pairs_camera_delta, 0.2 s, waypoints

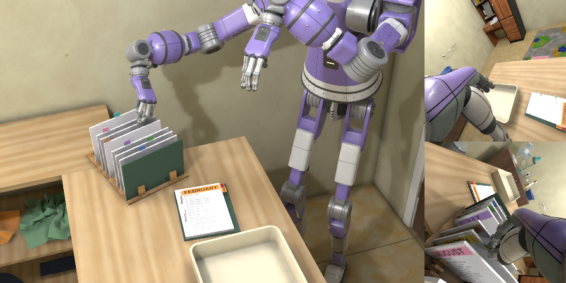R -238 -76 2053, -32 87 37, 57 49 -66, 0, tips 15 41 124, 23 53 125, 6 53 124, -10 40 64. L 117 -182 1675, 3 78 62, 49 -56 67, 96, tips 15 12 123, 21 -106 124, 4 -106 125, -13 -107 122. Base. Camera 1378, -4 -78 -62

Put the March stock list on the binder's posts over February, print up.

R: position x=+5 y=-8 z=-1 thumb thumb_x=+1 thumb_y=+10 thumb_z=-4 index index_x=-1 index_y=-5 index_z=-2 middle middle_x=-1 middle_y=-4 middle_z=-2 ring ring_x=+0 ring_y=+0 ring_z=-3 | L: position x=+0 y=+0 z=+0 | base forward=+0 left=+0 turn_left=+0.0
